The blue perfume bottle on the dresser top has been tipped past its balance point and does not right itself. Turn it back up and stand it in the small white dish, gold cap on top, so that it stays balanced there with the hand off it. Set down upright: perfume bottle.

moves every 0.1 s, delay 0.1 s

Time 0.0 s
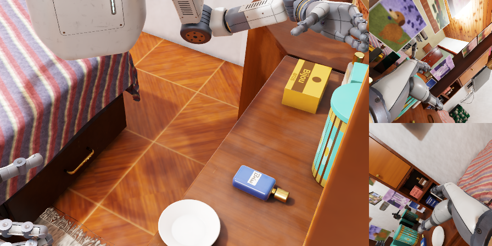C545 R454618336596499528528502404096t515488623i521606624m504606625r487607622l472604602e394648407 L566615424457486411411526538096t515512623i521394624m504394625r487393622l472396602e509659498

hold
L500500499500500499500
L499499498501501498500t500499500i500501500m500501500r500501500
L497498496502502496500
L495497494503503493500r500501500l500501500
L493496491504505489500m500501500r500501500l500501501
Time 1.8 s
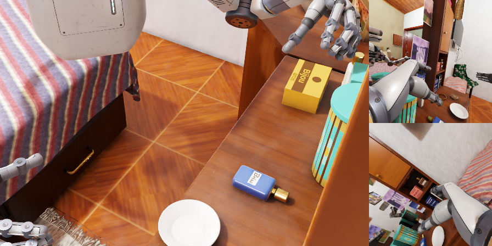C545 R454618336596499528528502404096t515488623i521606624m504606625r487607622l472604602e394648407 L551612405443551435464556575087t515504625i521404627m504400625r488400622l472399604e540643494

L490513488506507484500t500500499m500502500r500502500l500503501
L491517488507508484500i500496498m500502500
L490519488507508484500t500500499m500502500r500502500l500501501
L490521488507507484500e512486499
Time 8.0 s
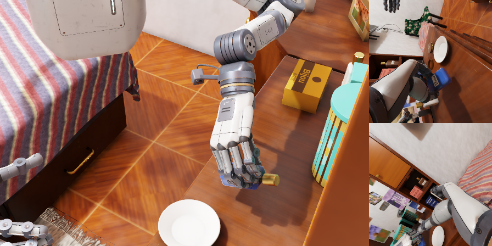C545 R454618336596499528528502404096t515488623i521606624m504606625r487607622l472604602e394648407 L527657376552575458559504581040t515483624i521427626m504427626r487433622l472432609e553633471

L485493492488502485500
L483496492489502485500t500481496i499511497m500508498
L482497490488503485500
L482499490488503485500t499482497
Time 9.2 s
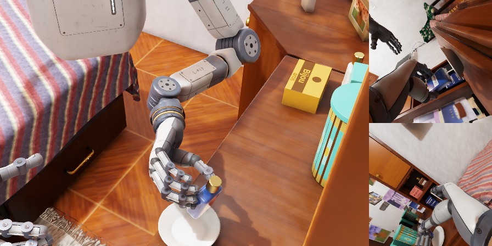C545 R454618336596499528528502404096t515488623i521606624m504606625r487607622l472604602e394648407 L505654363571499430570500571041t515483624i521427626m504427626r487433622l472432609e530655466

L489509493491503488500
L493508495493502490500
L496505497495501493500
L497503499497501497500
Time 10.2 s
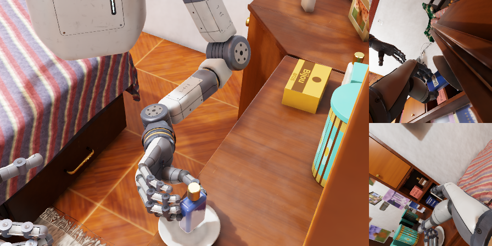C545 R454618336596499528528502404096t515488623i521606624m504606625r487607622l472604602e394648407 L501657360567480429572497569041t515483624i521427626m504427626r487433622l472432609e526657465

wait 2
L500499500
hold
L500500500
L499502500
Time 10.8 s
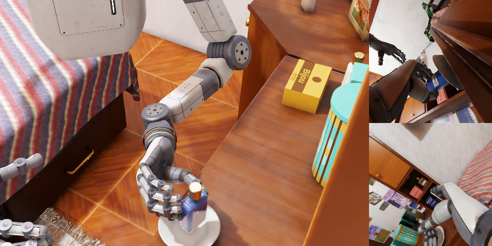C545 R454618336596499528528502404096t515488623i521606624m504606625r487607622l472604602e394648407 L501657360567480429572497569041t515483624i521427626m504427626r487433622l472432609e526657465

L498504500
L498505501
L498505501
L498506500
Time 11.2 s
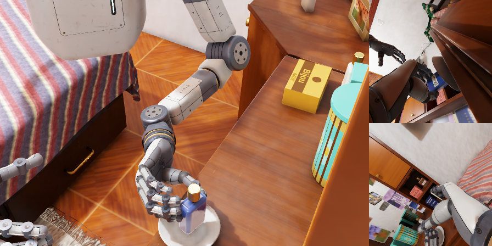C545 R454618336596499528528502404096t515488623i521606624m504606625r487607622l472604602e394648407 L501659361567480429572497569041t515483624i521427626m504427626r487433622l472432609e526657465

L498506500
L498505501
L498505501
L499505500
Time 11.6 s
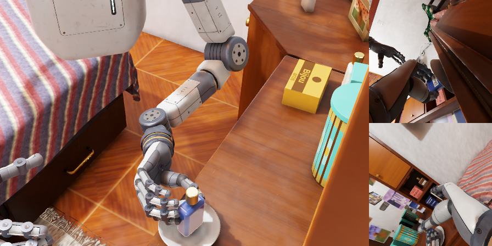C545 R454618336596499528528502404096t515488623i521606624m504606625r487607622l472604602e394648407 L500661361567479429572497569041t515483624i521427626m504427626r487433622l472432609e525658465

L500505500
L500505500
L500505500m501509497r501501499
L500505500
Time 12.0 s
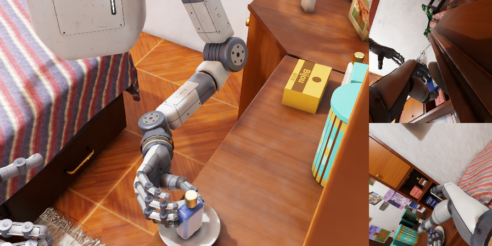C545 R454618336596499528528502404096t515488623i521606624m504606625r487607622l472604602e394648407 L500663361567479429572497569041t515483624i521427626m504427626r487433622l472432609e524658465

L500505500
L500499500t500479496i499511498
hold
L501500500
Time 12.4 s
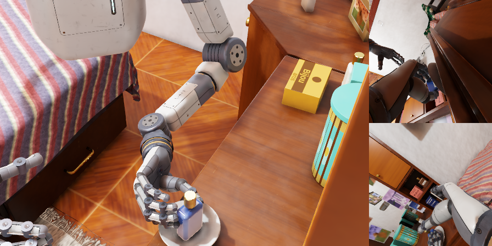C545 R454618336596499528528502404096t515488623i521606624m504606625r487607622l472604602e394648407 L500664361567480429572498569041t515483624i521427626m504427625r488434621l472432609e524658465

hold
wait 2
Lt501487498i500507499m500506499
Lt500497500i500502500m500501500
Lt500502500i500498500m500498500r500498500l500498500
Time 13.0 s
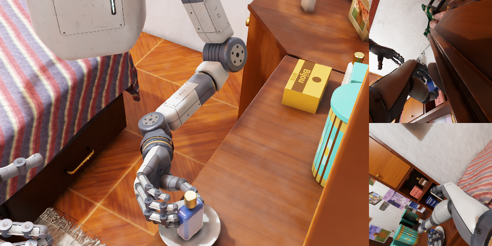C545 R454618336596499528528502404096t515488623i521606624m504606625r487607622l472604602e394648407 L500664361567479429572497569041t515483624i521427626m504427625r488434621l472432609e524658465

Lt500503500i500497500m500496500r500496500l500496500
Lt500506500i500492500m500493500r500491500l500491500
Lt500510500i500488500m500489500r500481500l500482500
Lt500506500i500491500r500483500
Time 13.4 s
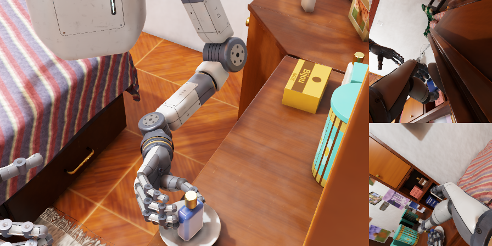C545 R454618336596499528528502404096t515488623i521606624m504606625r487607622l472604602e394648407 L500664361567479429572497569052t515488625i521421626m504421626r488427621l472425609e524658465

Lr500490500
Lt500499500l500498500
hold
L499499501t500507500i500492500m500493500r500492500l500493498
L496497504
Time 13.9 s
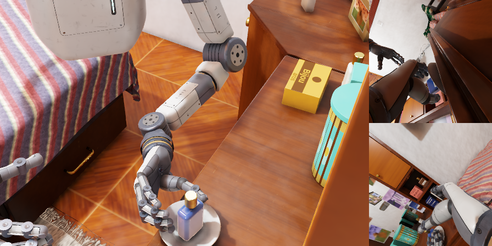C545 R454618336596499528528502404096t515488623i521606624m504606625r487607622l472604602e394648407 L500664361567479429572497569063t515492625i521414626m504414626r488414621l472412609e524658465

L492494509
L487486514
L484476517
L484466516
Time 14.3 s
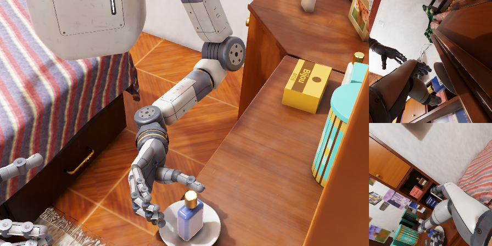C545 R454618336596499528528502404096t515488623i521606624m504606625r487607622l472604602e394648407 L495659365567480429572497569077t515499625i521407626m504407626r488406621l472405607e523659468

L486460514
L489460512
L491465510
L494476506500500499500
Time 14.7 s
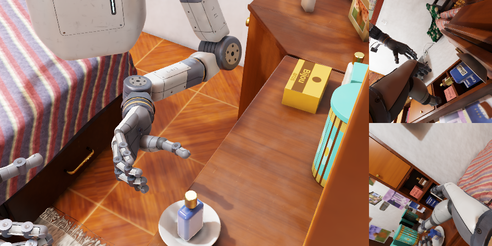C545 R454618336596499528528502404096t515488623i521606624m504606625r487607622l472604602e394648407 L490643371567480429572497569077t515500625i521407626m504407626r488406621l472405607e521660469

L496486503
L498494501
hold
L500500500
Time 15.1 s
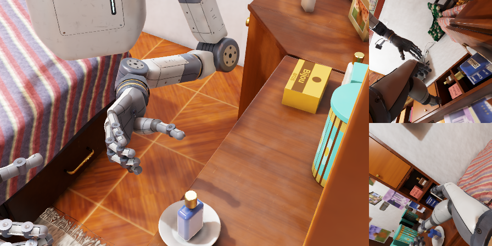C545 R454618336596499528528502404096t515488623i521606624m504606625r487607622l472604602e394648407 L488638372567479429572497569077t515500625i521407626m504407626r488406621l472405607e520660468

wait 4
L499501500
hold
hold
hold
